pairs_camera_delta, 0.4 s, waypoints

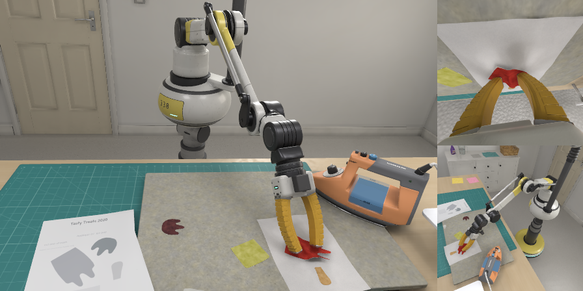R 196 229 739, 18 97 -15, 93 -12 34, 35. Camera 1473, 6 -87 -48

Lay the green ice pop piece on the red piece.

position x=-12 y=-35 z=-20 rotation rx=+0.1 ry=+0.0 rz=+0.0 grip=-13
